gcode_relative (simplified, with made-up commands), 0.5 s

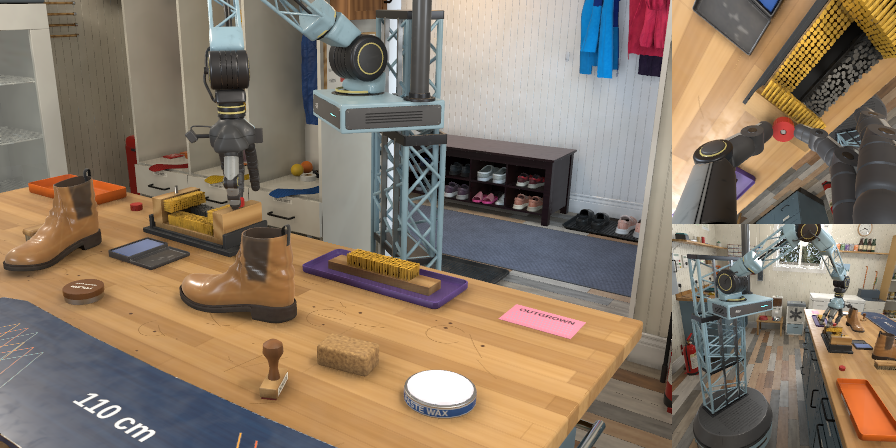R 495 524 119, -1 -1 -100, -26 -97 1, 26, tips 0 -26 176, 30 99 175, 0 23 178, -30 99 175. Base. Camera 648 2029 530, -23 -92 -31, -97 25 -1

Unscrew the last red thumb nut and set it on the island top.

G91 G1 X-0.5 Y-1.4 Z3.7 A0.3 B0.3 C-5.3 S27.6
M100 (thumb) 0.0 -15.7 5.7
M100 (middle) 0.0 21.9 8.4
